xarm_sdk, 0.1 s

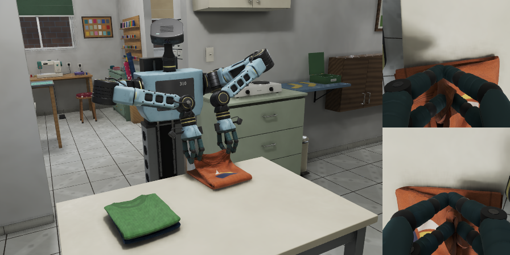R 451 -64 87, 32 2 -95, -94 -9 -32, 0, tips 19 -2 131, 19 7 133, -19 19 129, -19 2 128. L 427 109 84, 32 3 -95, 95 8 32, 0, tips 18 2 131, 19 -7 132, -19 -6 129, -19 11 130. Base. Camera 1503 -558 548, -87 40 -27, 42 90 -4
right.set_servo_cartesian([450.7, -64.3, 87.1, -161.4, -0.4, -84.9])
right.set_gripper_position(0)
right.move_thumb(18.5, -2.1, 131.4)
right.move_index(18.6, 6.9, 132.7)
right.move_middle(-18.6, 18.5, 129.0)
right.move_ring(-18.6, 2.4, 128.3)
left.set_servo_cartesian([426.9, 109.3, 83.7, 161.5, -0.1, 94.7])
left.set_gripper_position(0)
left.move_thumb(18.5, 1.9, 130.8)
left.move_index(18.6, -7.1, 132.4)
left.move_middle(-18.6, -5.6, 128.7)
left.move_ring(-18.6, 10.7, 129.5)
base.move(0.0, 0.0, 0.0)

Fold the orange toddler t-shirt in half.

right.set_servo_cartesian([438.8, -65.6, 75.1, -153.9, -0.2, -85.0])
right.move_thumb(18.5, 25.9, 111.5)
right.move_index(18.6, -34.2, 99.0)
right.move_middle(-18.6, -15.8, 110.0)
right.move_ring(-18.6, 32.7, 102.0)
left.set_servo_cartesian([413.1, 106.7, 67.7, 154.0, 0.2, 94.7])
left.move_thumb(18.5, -25.0, 111.6)
left.move_index(18.6, 33.8, 98.9)
left.move_middle(-18.6, 26.7, 104.7)
left.move_ring(-18.6, -23.5, 105.3)
base.move(0.1, 0.0, 0.0)
